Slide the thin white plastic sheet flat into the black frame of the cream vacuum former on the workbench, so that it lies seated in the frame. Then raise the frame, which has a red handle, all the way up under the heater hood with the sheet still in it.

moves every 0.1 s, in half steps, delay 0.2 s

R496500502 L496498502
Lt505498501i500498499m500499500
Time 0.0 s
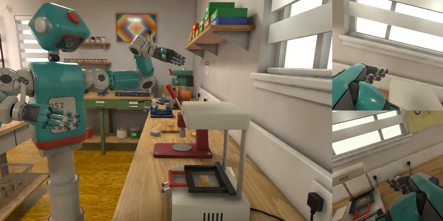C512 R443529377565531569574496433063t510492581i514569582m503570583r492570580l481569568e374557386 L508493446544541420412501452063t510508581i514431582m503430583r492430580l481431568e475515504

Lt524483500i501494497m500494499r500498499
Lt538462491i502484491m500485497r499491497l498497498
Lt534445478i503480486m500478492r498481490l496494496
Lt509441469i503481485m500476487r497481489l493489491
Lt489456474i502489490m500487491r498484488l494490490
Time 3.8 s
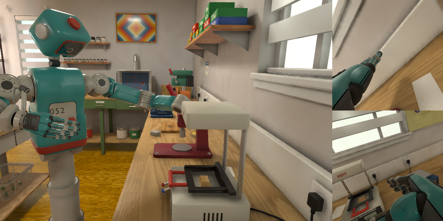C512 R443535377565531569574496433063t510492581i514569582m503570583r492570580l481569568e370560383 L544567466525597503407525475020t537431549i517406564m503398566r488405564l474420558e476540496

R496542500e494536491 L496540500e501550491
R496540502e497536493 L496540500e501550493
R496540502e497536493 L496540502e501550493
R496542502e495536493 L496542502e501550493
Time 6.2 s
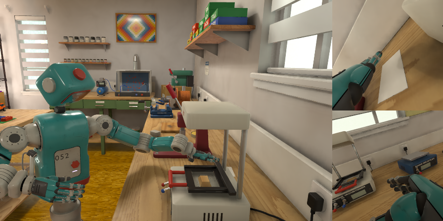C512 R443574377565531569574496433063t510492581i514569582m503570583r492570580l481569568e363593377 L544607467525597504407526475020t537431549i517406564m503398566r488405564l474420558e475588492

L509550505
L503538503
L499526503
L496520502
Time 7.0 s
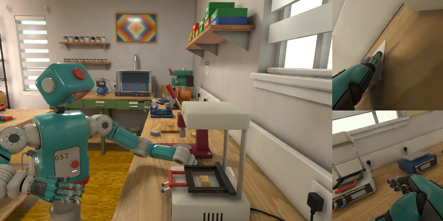C512 R443574377565531569574496433063t510492581i514569582m503570583r492570580l481569568e363593377 L545620467526596503406526476022t537431549i518404561m503396563r488402561l474419557e473592489

L418506527499542503500i500503504
L412504527499546503500i500502503m500504505l498500499
L412504527500548504500i500504505m500505505r501504506
L412504527500548504500m500505506l498500499
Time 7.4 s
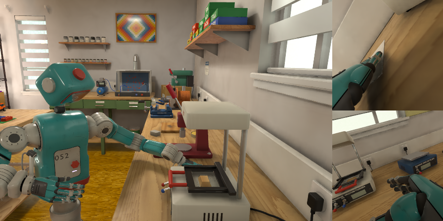C512 R443574377565531569574496433063t510492581i514569582m503570583r492570580l481569568e363593377 L532620472527596497404527501022t537431549i518403561m502395563r488402561l474419556e463591503

L412506527500548504500
L411506525500548504500i501505505m500507508r501505506l499500498e437444547
L412506523500550504500m501508508l499500498e444440538
L418506522500548504500m501507507r501506506l499500498e445458524
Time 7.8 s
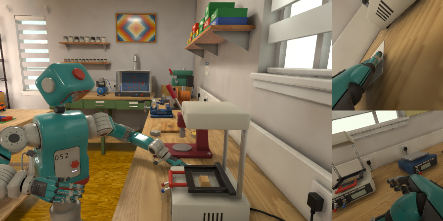C512 R443574377565531569574496433063t510492581i514569582m503570583r492570580l481569568e363593377 L514620477524596488410527534022t537431549i517403562m502396563r488402562l473419556e448585517

L420506522502546504500l499500497e444484510
L417506519502550504500m501507507r501506506l499499497e435508498
L413504514502556504500m501508508r501505506e432528487
L411504510500562504500m501508509r502506507l501500500e440538479
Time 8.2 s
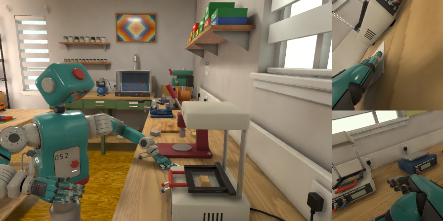C512 R443574377565531569574496433063t510492581i514569582m503570583r492570580l481569568e363593377 L497620481519596481426526562021t537431549i518404562m502397564r488403562l473419556e434576522

L410504506500564504500i501505505m502508509r502506507l501499500e451538475
L410504506502564504500i501505506m502508509e459532473
L412504506503562503500i501504505m502508509r502506507l500500501e469526476
L424506505503554503500i501504505m502508509r502506507l500502502e478516483
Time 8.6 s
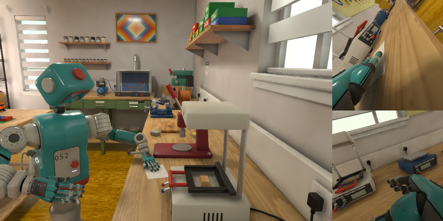C512 R443574377565531569574496433063t510492581i514569582m503570583r492570580l481569568e363593377 L481620483511596475454527585020t537431549i518405563m502397565r488403563l473418554e421584518

L441506502503544501500i501505506
L460506501503532503500m502509510r502507507l500501501
L472502500503520503500i501504505m502510510r502507507
L485492500i501505505l500500501e498504496
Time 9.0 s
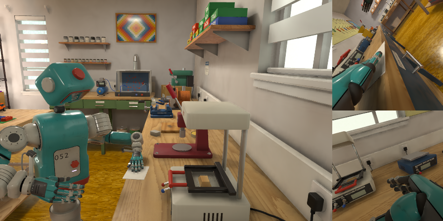C512 R443574377565531569574496433063t510492581i514569582m503570583r492570580l481569568e363593377 L465620484501596472491527596020t537431549i518405564m502397566r488404564l473419556e415587514

L494482500504506500500r502506505e500510494
L496476502i500503503m502508507r502505504e504506498
L498476501i499498498m501507506r501500500e502504499
L498484501i499497496m500498498r499496497l500500499e502504499
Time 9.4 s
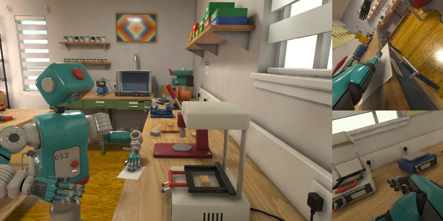C512 R443574377565531569574496433063t510492581i514569582m503570583r492570580l481569568e363593377 L462617483498596473497527596014t537431549i519410569m504404573r490410570l473419556e414587513

Li499497497m499492493r498495496
L498498501i500497497m499491492r498496496
Lr499498497
Lm499498497l500500501
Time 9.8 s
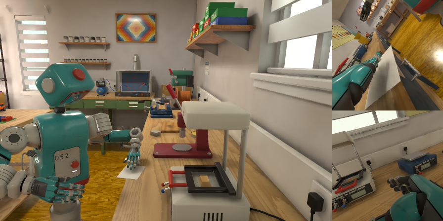C512 R443574377565531569574496433063t510492581i514569582m503570583r492570580l481569568e363593377 L462615483498597474497526597017t537431549i518406565m504402571r489406566l473419556e414588513

R498494501e498492501 L499494503m499498498e502496499
R498484501e497480499 L499484503l500500501e502488499
R499474503e497470499 L498474501m500499499e502478499
R499464503e497460499 L498466501m500499498l500499499e503470501
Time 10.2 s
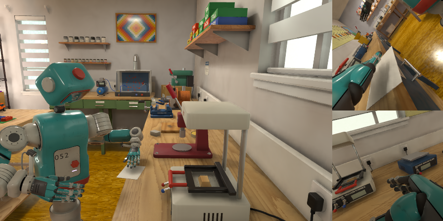C512 R443573377565531569574496433063t510492581i514569582m503570583r492570580l481569568e363592377 L462614484498597474497526597019t537431549i518405564m503399568r488405564l473419556e414588513

R498456501e497454499 L498458501e503464501
R498448501e499450498 L499450503e502460504
R499448503e499450498 L499448503m500499499e502458504
R499452503e499452498 L498452501m500499499e502458504
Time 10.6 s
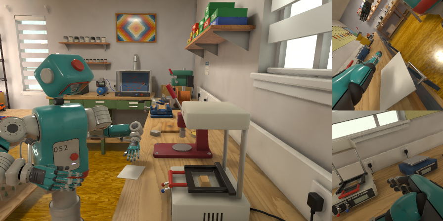C512 R443564377565530569574496433063t510492581i514569582m503570583r492570580l481569568e362584376 L462606483498597474497526597019t537431549i518405564m503399568r488405564l473418556e414581513

R498456501e498454501 L498456501e502460504
R498456501e498456501 L498458501m500499498e501462502
R499456503e500456500 L498456501e503462501
R499458503e498458501 L500458500e503462501
